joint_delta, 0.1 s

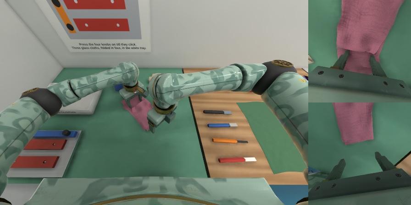R joints 91 20 -92 122 115 -108 91, 350 -29 881, -2 1 -100, 71 -70 -2, 90. L joints 75 26 -77 93 105 -114 -38, 502 107 814, -1 1 -100, -65 76 2, 61. Torso joints 267. Base. Head 0 55. Camera 168 0 1291, 57 0 -82, 0 -100 0

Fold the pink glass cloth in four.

R500500500500500500500500 L499503499502502499501499 B500500500 E499500
